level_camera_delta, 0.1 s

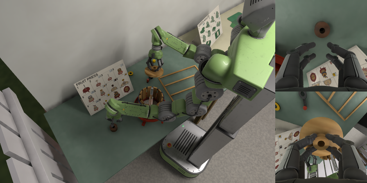R 117 985 865, -3 96 -28, 88 -11 -47, 20, tips 20 -17 146, 18 19 146, -18 18 145, -18 -17 145. L -159 1167 569, -8 98 18, -99 -10 9, 30, tips 19 23 147, 18 -23 146, -18 -23 147, -18 23 147. Base. Camera 1220, 0 83 56, 100 0 0

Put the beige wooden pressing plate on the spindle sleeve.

R467468453499499503485t499514494i500480491m500481492r500520491 L500500500500500500501i500499501m500501500r500500500 B500500500
